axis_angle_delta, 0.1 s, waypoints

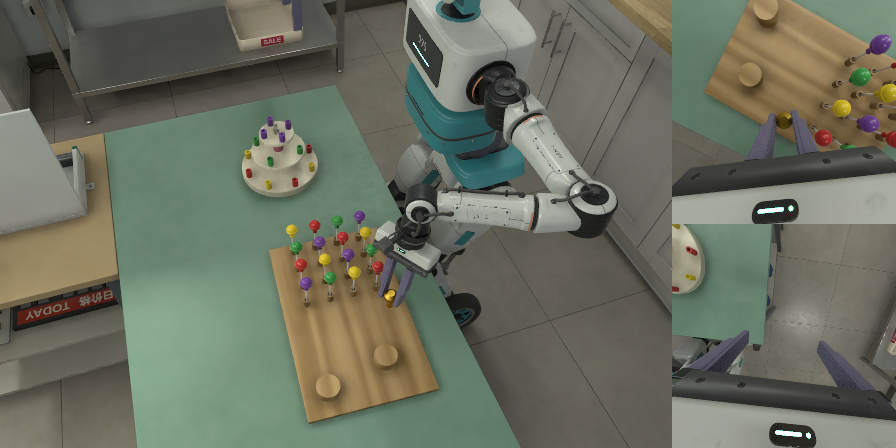R 370 -420 232, 0 0 -100, 0 -100 0, 128. L 380 475 81, 21 15 -97, 58 -82 0, 28. Base. Camera 676 1048 1148, -18 -59 -79, -96 29 0

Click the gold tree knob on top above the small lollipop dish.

right position: 0.0 0.1 0.0
left position: 0.3 -1.1 6.6; rotation: 0.68 0.02 -0.73 0.7; gripper: 1.6
